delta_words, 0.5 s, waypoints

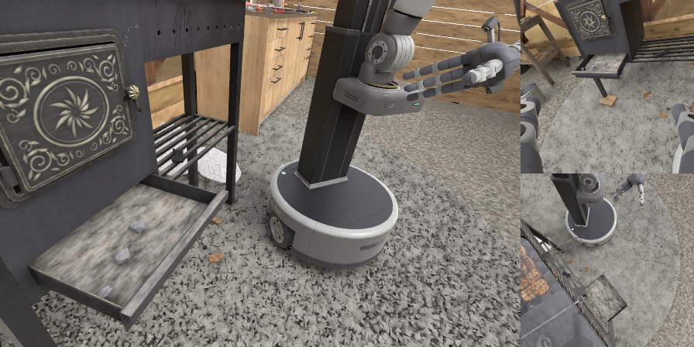R 432 120 639, -92 35 -20, -7 36 93, 152, tips 0 -93 176, 30 125 157, 0 90 178, -30 125 157. Camera 470, 5 54 84, 100 -10 0

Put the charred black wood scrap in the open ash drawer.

R left 99 down 143 near 52 tipaway 6 cw 3 tipright 9t500500500i500500500r500500500
